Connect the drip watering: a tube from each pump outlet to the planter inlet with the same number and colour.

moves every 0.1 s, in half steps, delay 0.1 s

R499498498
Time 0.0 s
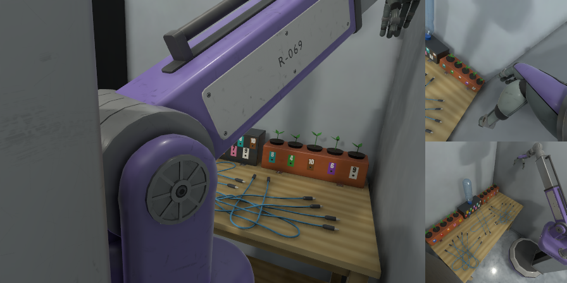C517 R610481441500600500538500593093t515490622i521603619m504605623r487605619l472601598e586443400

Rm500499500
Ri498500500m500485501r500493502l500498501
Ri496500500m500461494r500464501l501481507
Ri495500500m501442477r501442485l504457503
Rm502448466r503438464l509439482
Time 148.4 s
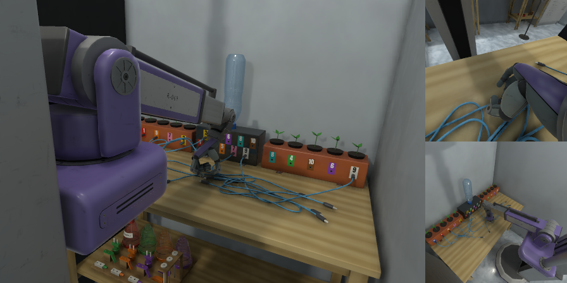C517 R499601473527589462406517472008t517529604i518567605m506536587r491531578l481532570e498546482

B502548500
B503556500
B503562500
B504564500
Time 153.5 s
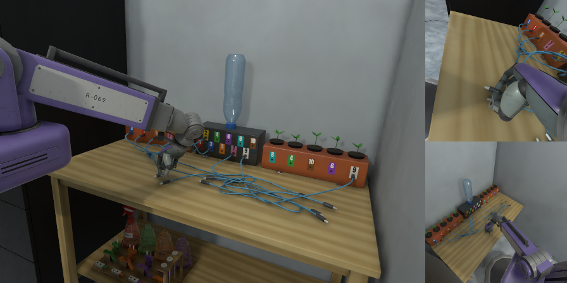C517 R463604476477595479464512593000t517537605i519556603m507533570r492528564l483531556e468545448

R557482538503576503500
R556484540503576503500
R554486543503576503500
R553486545505576503500
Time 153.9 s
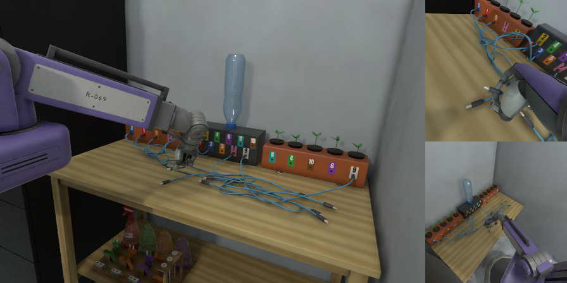C517 R474600484468594495516510598000t517537605i519556603m507533570r492528564l483531556e469543446

R552486548505576503500
R550488549506576500500
R546490550506576500500
R544494549506576498500
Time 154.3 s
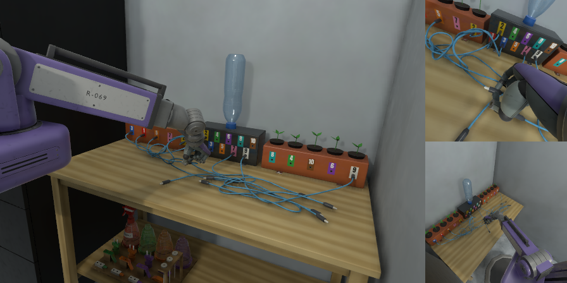C517 R484598494468593516563509577000t517537605i519556603m507533570r492528564l483531556e466542450

R540496550506576498500
R538498551506576498500
R537500553505576496500
R537502555503576497500
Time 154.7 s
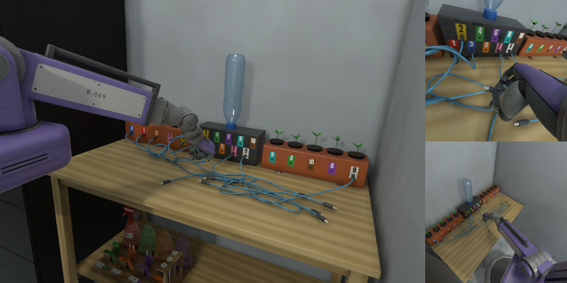C517 R493598504480592533593507536000t517537605i519556603m507533570r492528564l483531556e460543461

R539504559504578494500
R540510563504578494500
R543518572504578494500
R540520569503566495500
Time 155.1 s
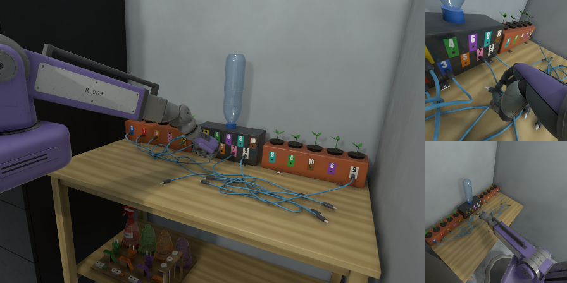C517 R501600516502592540599505484000t517537605i519556603m507533570r492528564l483531556e458547482

R532522559501544496500
R520516540499522498500
R510508518
Rt504525479i505478481
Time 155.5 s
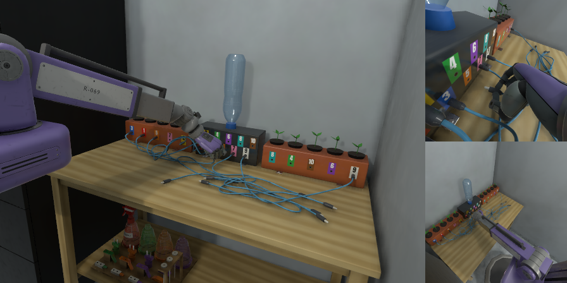C517 R508604527514592538591503459000t517537605i519556603m507533570r492528564l483531556e460550497

R499500498502500499500t503521484i504481486m500499499r500500498l500500499
Rt503517488i503485490m500499498r500500497
Rt502513491i502488492
R501498502m501500500r500500499l501500501
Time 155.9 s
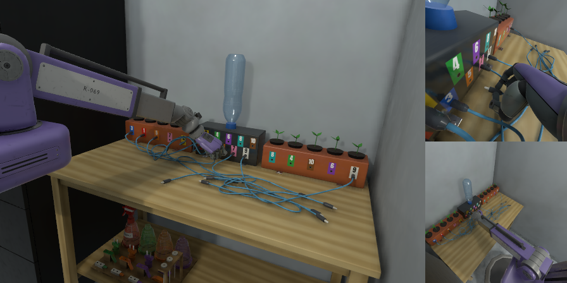C517 R508604527515591538591503458000t517537605i520557603m507532569r492528563l483531555e460551497

R507496515506504498500m500501501
R515494531509506495500
R516494535509504495500
R514496529
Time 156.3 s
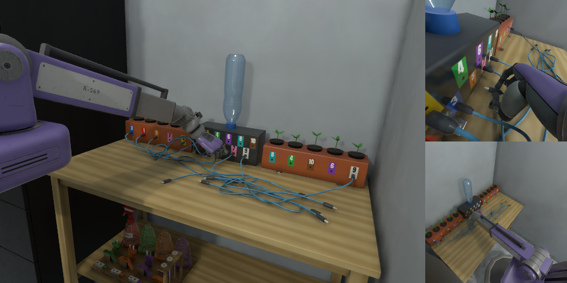C517 R510603531518589541590502456000t517537605i520557604m507532570r492528563l483531555e461551501

R511498520
R506498513
R505498509
R505498509
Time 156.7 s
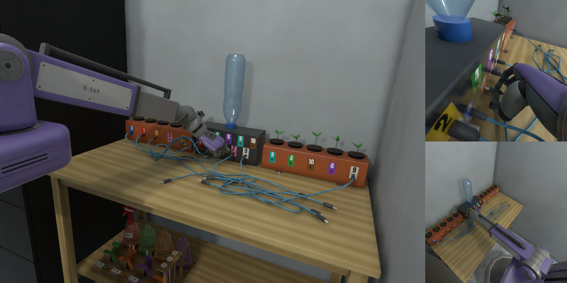C517 R511603535518589542590503456000t517537605i520557604m507533570r492528563l483531555e463552504

R504498507
Rt503515490i502486490r499501500l500500502
Rt504517488i503484488
R501500502t505520486i504482486
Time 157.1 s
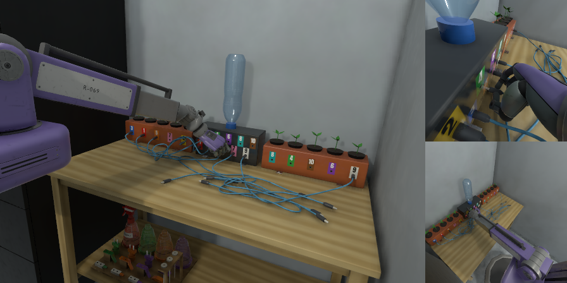C517 R512603536518589542590503456000t516537605i520557603m507533570r492529564l483531556e463552505

Rt505522484i505480484
Rt506526480i506478481
Rt506527479i506477480
R501500504
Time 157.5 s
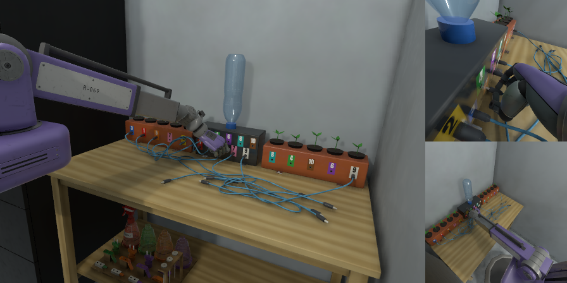C517 R512603536518589542590503456000t516537605i519556603m507533570r492529564l483531556e463552505

R504500505
R504500507
R504498511
R504498513
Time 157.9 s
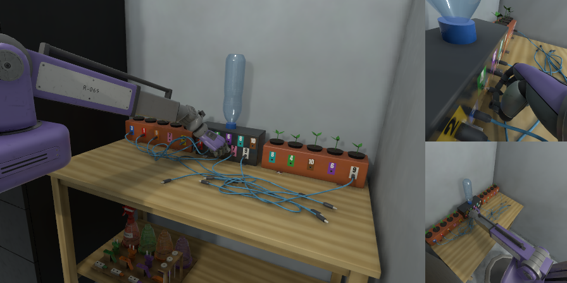C517 R512603537518589542590503456000t516537605i519556603m507533570r492529564l483531556e463552505

R506500519
R508500525
R507500527
R506500525t506526478
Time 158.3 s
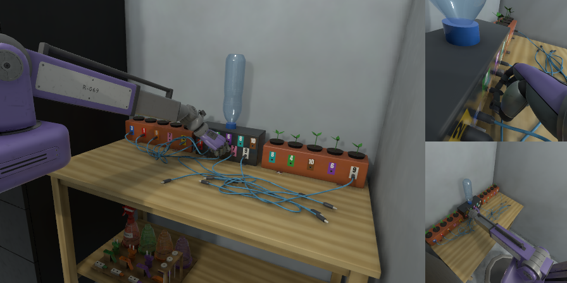C517 R513603539518589542590503456000t515537605i519556603m507533570r492529564l483531556e464552508

R506500525
hold
hold
R501500510t507522483i505479482
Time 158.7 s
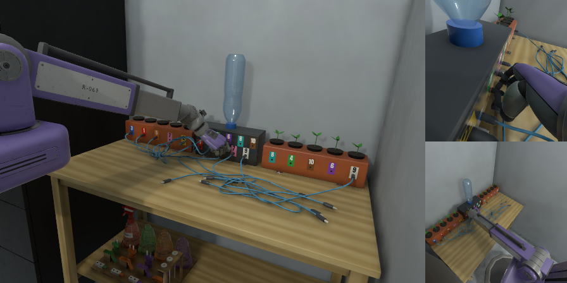C517 R513603539519589542589503455000t513538604i519557603m507533570r492529564l483531556e464552508

R497500503t503510494i502490494
R496500499t500499500i500500499r500500501l501500500
Ri500501500r500500499l500500499
R496502501t500498500r500500499l499500500
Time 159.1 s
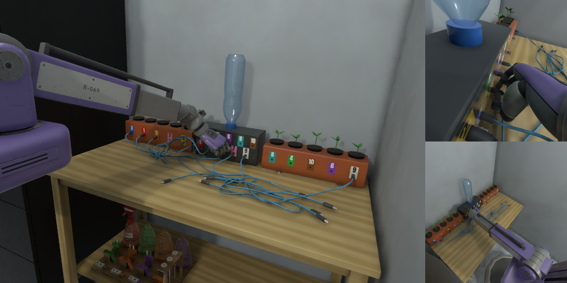C517 R513603539518589542590503456000t513537605i519559604m507533570r492529565l483531556e464552507

R494498496i500500501r500500499l500500501
R487480481498494501500t500497501i500501501l500500501
R479460463498484501500t501494501i499505501m500500504r500500503l501500503
R466448444500464500500t502492501i498508501m500501510r500499505l500500504
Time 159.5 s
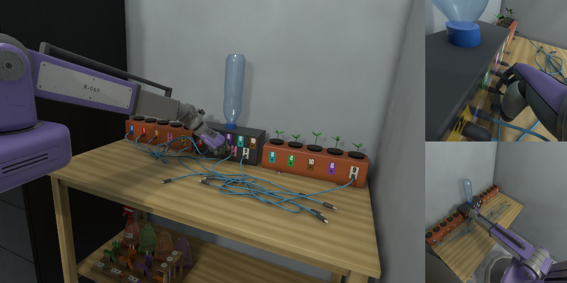C517 R510599536516589542592502460000t513534605i519561605m507533570r492529565l482531557e462548503

R458450432501446502500t504495500i499506500m500501511r500501509l500500507
R453464436501436502500t503498499m499502511l500501509
R454476444500434500500m500501505r499502507
R453486453500432500500t501500499m500501503r499502505l500501506
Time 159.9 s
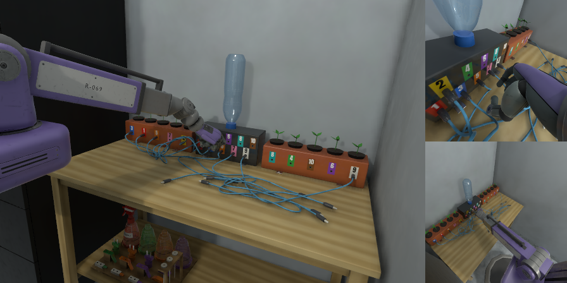C517 R501592524498589545600503499007t517529605i518567605m506534583r492530574l482532566e459541480

R450490458500432500500m500501503l500500504
R444494464500432500500r500501502l500501504
R437496468500434500500m500501502l500501502
R428498474501432502500m500502502
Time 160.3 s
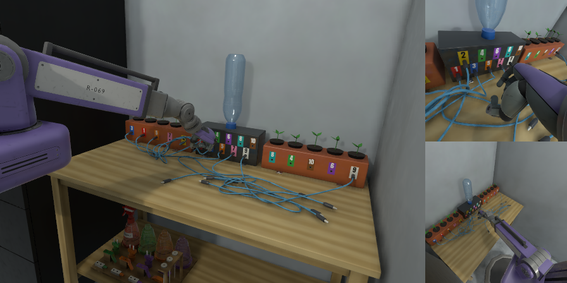C517 R489591516479590539590502543008t517528604i518567605m507535585r491531578l482532570e459539465

R421500478501432502500l500500501
R412504483501432502500
R406506485501432502500
R401508489501432502500
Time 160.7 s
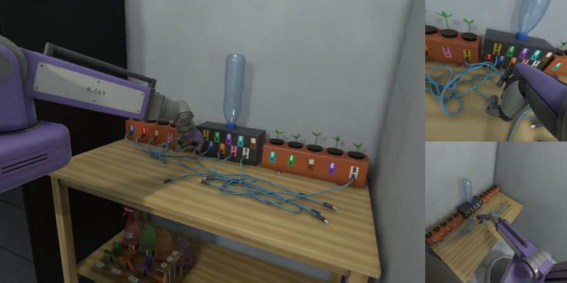C517 R472591512464590526562502579009t517528604i518567605m507536587r491531578l482532570e458540459

R398510490499432503500
R398512492499432503500
R400514491499430503500
R403514493499430503500
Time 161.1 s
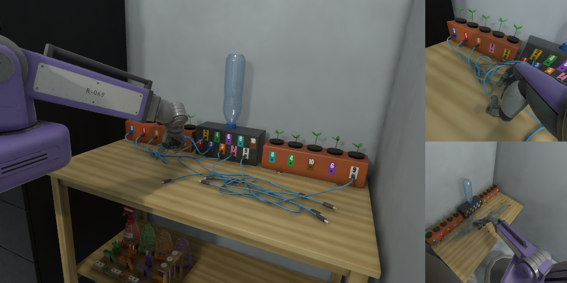C517 R452594510457590507520502598009t517528604i518567605m507536587r491531578l482532570e454541461

R406514491498432501500
R408514491498432501500
R410516490499432503500
R412518489499432503500
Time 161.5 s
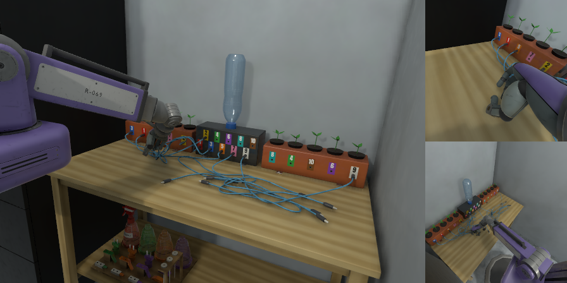C517 R434596507459590487475503597009t517528604i518567605m507536587r491531578l482532570e450544469

R417520490499434503500
R435520490498448501500
R458520493498466501500
R480512496499482503500
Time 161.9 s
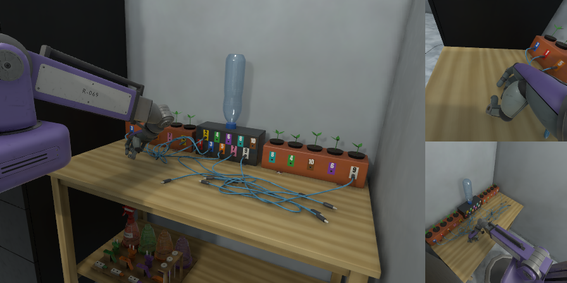C517 R421600505467590473443503582009t517528604i518567605m507536587r491531578l482532570e444547478

hold
hold
hold
B500497500
B499487500
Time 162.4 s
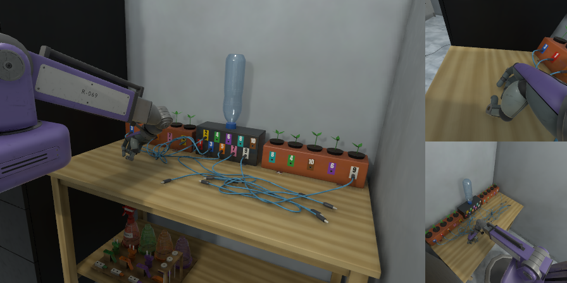C517 R420601505466590472440503580009t517528604i518567605m507536587r491531578l482532570e444548479

R501500497 B498473500
B497460500
B497450500
B497442499
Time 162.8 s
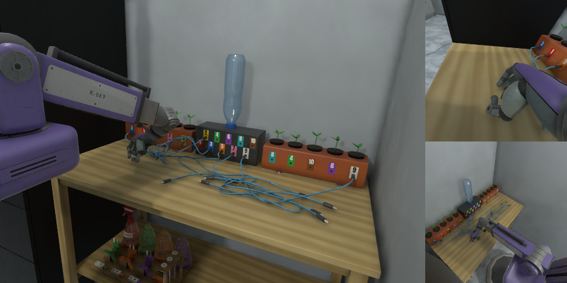C517 R431601499466590472440503580009t517528604i518567605m507536587r491531578l482532570e458548472

B496437499
B496437500
B496440500
B497445500
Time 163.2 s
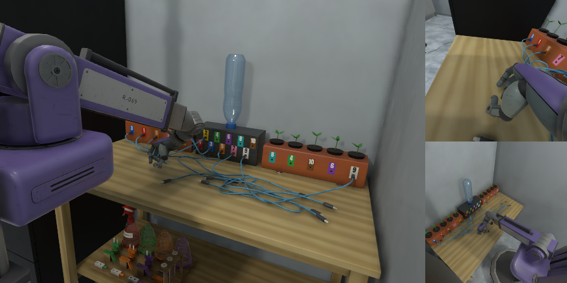C517 R455601488466590472440503580009t517528604i518567605m507536587r491531578l482532570e481548461

B497454500
B498468500
B499482499
hold
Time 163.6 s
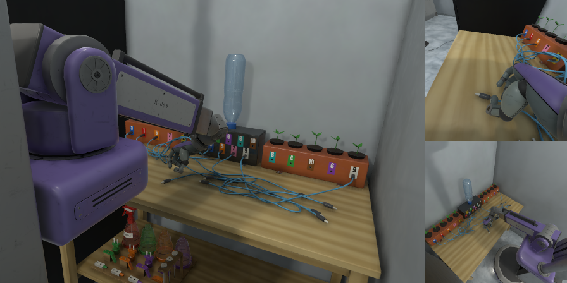C517 R471601480466590472440502580009t517528604i518567605m507536587r491531578l482532570e494548455

hold
hold
hold
hold
